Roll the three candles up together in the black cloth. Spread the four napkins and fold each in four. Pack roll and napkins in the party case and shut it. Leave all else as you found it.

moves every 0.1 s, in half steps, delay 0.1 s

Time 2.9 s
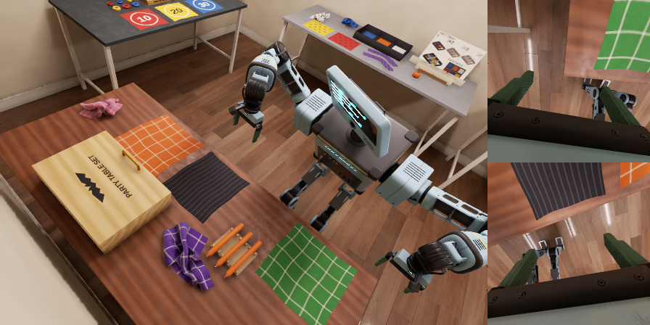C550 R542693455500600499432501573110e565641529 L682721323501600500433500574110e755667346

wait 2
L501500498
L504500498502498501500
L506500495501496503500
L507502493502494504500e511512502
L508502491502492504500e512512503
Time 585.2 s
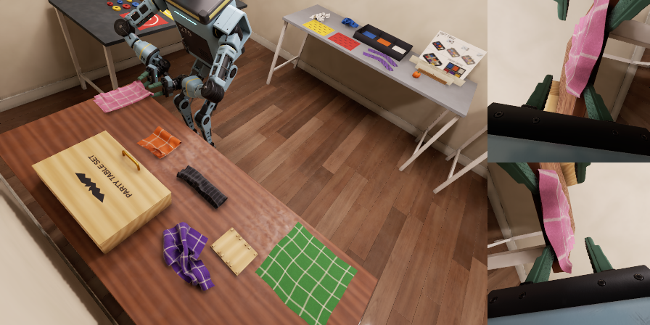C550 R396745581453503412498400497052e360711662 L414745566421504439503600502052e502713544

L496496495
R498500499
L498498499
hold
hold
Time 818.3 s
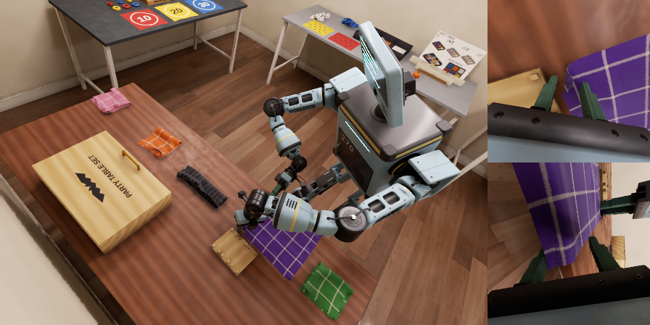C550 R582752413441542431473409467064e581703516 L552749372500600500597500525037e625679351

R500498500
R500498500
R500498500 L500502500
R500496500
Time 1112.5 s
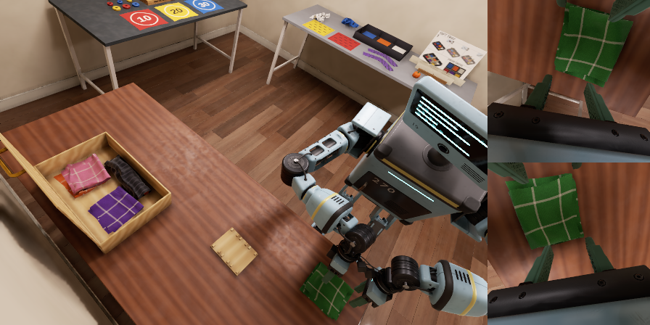C550 R623722325494598479437481425053e583679401 L642724308481598491563519575054e722647287

R537536549505500496500 L537534549505500496500e502512497
R532534541505500496500e497518512 L532534541505500496500e501508498
R528530534e499512509 L527530531
R519520522501500498500 L519522522
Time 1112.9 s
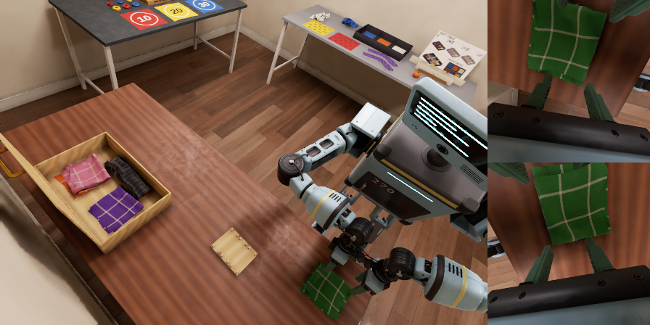C550 R630729335497598483436485424053e583683404 L650731318484598494564515576054e722649286

R512516515503500499500 L513516516501502498500
R505506506 L505506506
R503502502501500498500
hold
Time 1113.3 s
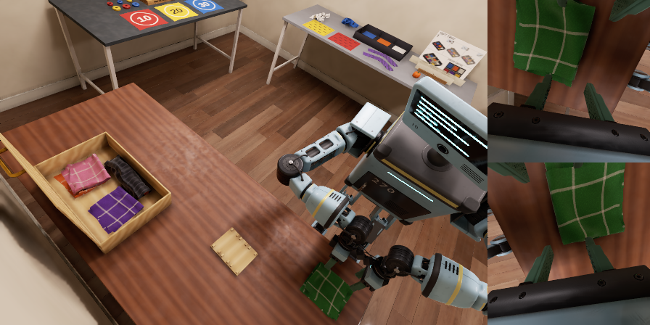C550 R632732337497599484436486424053e583685405 L652734321484599495564514575054e722650286

hold
R498504499 L498502499
R498508499 L498506499503500499500
R498512499503500499500 L497514501504500498500
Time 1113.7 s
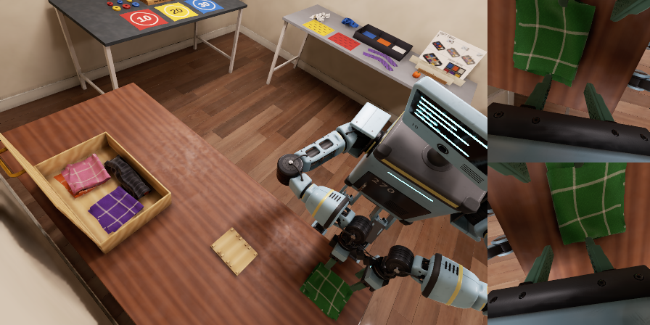C550 R632732338498599484436486424053e583685405 L652734320484599495564514575054e722651286

R498516499504500498500 L496518499505498496500
R498522499505500496500 L496522499505498496500
R496526499505500496500 L496524499505500496500
R497528501503500495500 L497528498
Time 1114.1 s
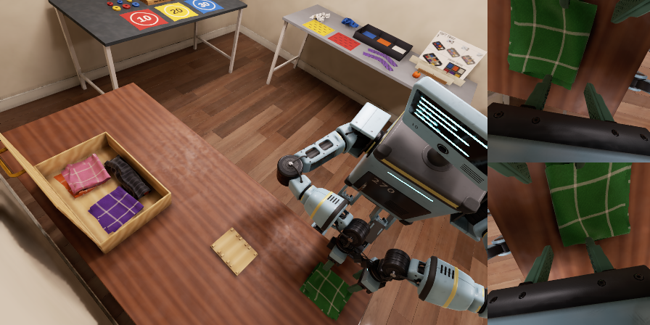C550 R632736337500599486436489424053e583687405 L651737320486599498564510576054e721654286

R500530500502500497500 L497530498502500497500
R498528499 L497528501
R500526500 L499528502
R499524502 L500524500
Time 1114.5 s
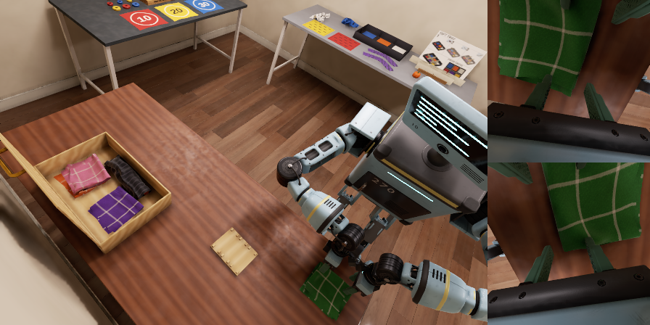C550 R631743337502599488436492424053e584690406 L650744320489599500564507576054e719659287

R500520500 L501520498
R498514499 L501514498e493502503
R500510500501500498500 L500508500
hold
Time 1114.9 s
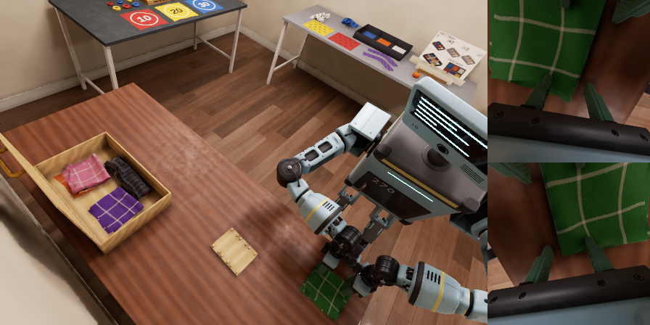C550 R631747337502599488435492424053e585692406 L651748320489599500564507576054e718660287

L500502500
hold
L500500500
hold
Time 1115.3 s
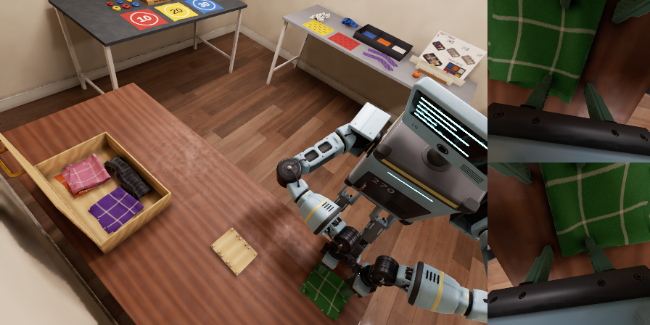C550 R631747337502599489435493424053e585692406 L650749320489599500564507576054e718660287

hold
R500502500 L500502500
hold
R500504500 L500504500
hold
R502504501 L500504500
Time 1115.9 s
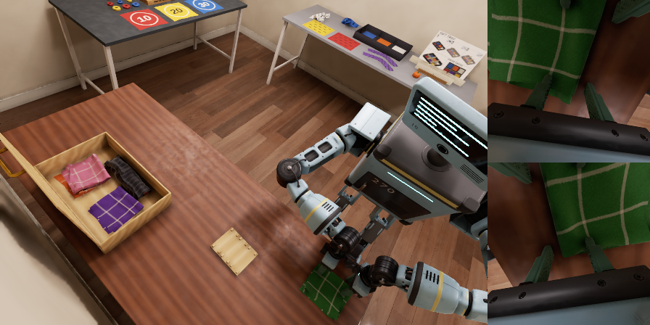C550 R631747337502599489435493424053e585692406 L650749320489599500564507576054e718660287

R502504501 L500504500
R500506500 L500504500
R500504500 L500504500
R500504500 L500504500
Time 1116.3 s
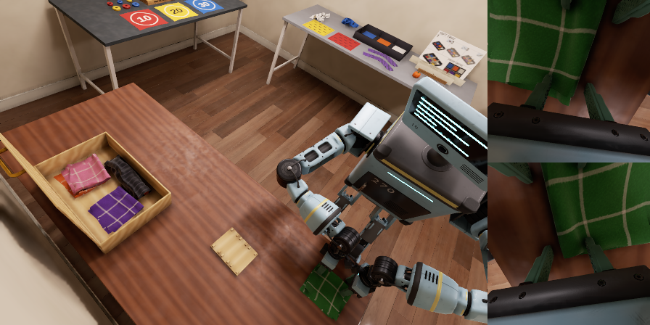C550 R631748337502599489435493424053e585693407 L650750320489599500564507576054e718661287

R500500500 L500498500
hold
hold
hold
